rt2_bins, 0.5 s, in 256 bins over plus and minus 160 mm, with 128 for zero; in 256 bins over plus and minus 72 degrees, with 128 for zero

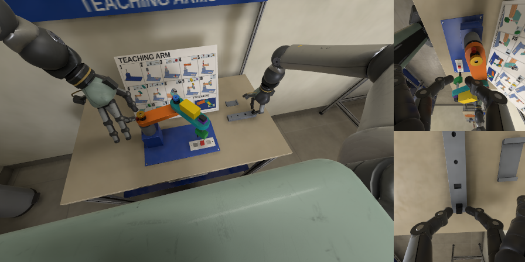R 537 -443 871, 0 0 -100, 100 0 0, 23, tips 0 -22 145, 23 102 129, 0 19 147, -23 103 129. L 450 132 1114, -8 -40 -91, 98 -20 0, 21, tips 0 20 145, 23 -102 129, 0 -18 147, -23 -102 129. Base. Camera 121 -16 1486, 49 -11 -86, -22 -98 0

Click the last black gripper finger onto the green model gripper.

0 128 128 128 128 128 128 255 128 134 128 128 128 128 128 121 128 128 128 128 128 128 128 128 128 128 213 128 128 128 128 128 128 128 128 128 128 128 128 128 128 128
